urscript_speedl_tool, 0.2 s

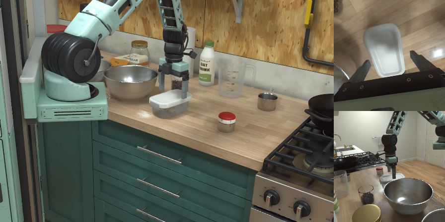R 44 592 1591, 0 100 0, 70 0 -72, 110. Camera 684, 1 39 92, 100 -4 0

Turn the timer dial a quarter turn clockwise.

speedl(in_tool([0.040, 0.194, -0.073, 0.00, 0.00, 0.00]), a=5)
rq_move(0)
